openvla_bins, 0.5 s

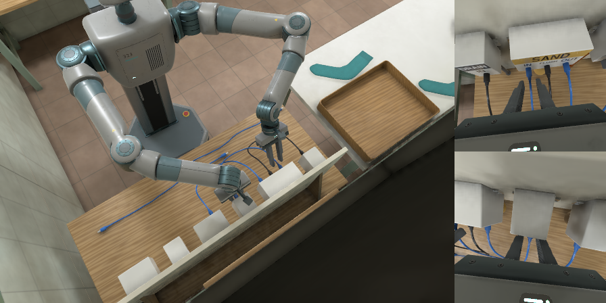R 35 177 1219, 12 35 93, -82 56 -11, 32. L 206 39 1284, 22 72 65, -82 50 -27, 32. Base. Camera 1396, 3 -39 -92

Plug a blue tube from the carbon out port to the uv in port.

124 121 120 126 129 130 64 125 116 121 128 126 125 63 128 128 128
